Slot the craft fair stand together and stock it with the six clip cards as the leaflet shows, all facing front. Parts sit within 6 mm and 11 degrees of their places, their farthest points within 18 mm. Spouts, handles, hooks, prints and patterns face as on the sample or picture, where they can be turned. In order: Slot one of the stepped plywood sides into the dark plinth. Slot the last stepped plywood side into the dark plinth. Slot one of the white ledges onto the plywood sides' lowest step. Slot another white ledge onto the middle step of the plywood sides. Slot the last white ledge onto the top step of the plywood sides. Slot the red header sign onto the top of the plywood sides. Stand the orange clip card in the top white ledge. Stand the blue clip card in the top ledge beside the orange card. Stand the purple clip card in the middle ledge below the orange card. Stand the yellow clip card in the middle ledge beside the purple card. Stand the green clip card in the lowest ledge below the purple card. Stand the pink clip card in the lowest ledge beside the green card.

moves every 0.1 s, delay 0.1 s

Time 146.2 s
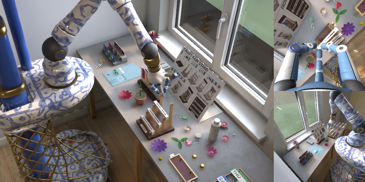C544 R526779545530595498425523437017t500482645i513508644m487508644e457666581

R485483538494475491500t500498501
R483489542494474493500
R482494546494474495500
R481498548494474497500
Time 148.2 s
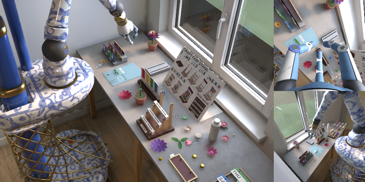C544 R486774646527592529589487457026t500479647i518510647m482511647e422657598

R486519541491475502500
R486523540490475502500
R486526539489475502500e501535534
R487528537489476503500e503540533
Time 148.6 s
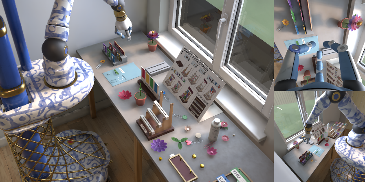C544 R479782664515596524599485495026t500479647i518510647m482511647e422668612

R488532536489477504500e506545531
R489534534488477504500
R489535531489479504500
R490535526491483503500
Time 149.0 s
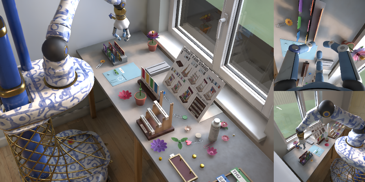C544 R473796679504600509595493532026t500479647i518510647m482511647e424688626

R494530515495490501500
R497522506499496501500
R499511501
R500503500501500500500
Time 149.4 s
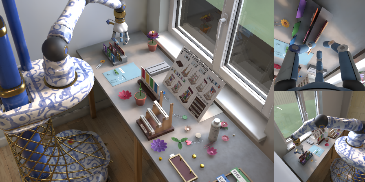C544 R470809686501600499588500548026t500479647i518510647m482511647e427704632

hold
hold
hold
R499497499
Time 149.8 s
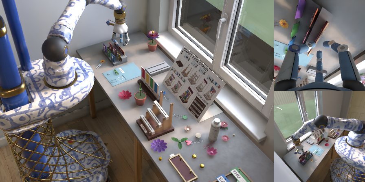C544 R470810686501600500588500548026t500479647i518510647m482511647e427704632

R497494498501499500500
R497493497
R497494497501500499500
hold
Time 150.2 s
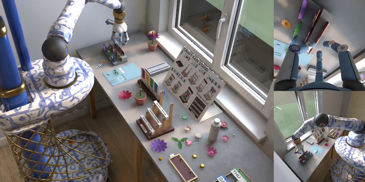C544 R469807685501600501588499548026t500479647i518510647m482511647e426702631

R500498500500500500500
hold
R500500500
R500501499
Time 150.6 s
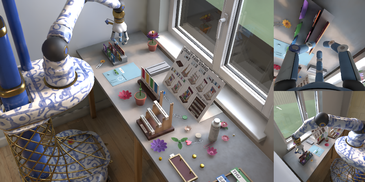C544 R469807685501600501588498548026t500479647i518510647m482511647e426700631

R499505499
R499510499
R499514500
R499515499
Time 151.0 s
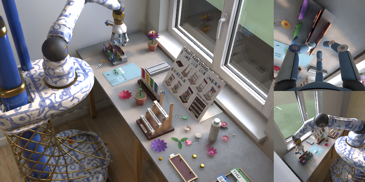C544 R469810685501600501588498548026t500479647i518510647m482511647e426702631

R498513499
R498510500
R499506500
hold
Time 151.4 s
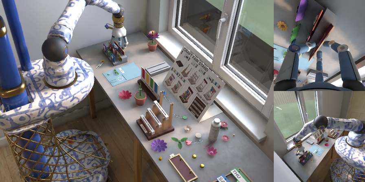C544 R468815685501600501588499548026t500479647i518510647m482511647e427705632

R500500500
hold
Rt500503500i497499500m503498500
Rt500505500i495498500m505497500
Rt500506500
Rt500505500i495497500m505497500
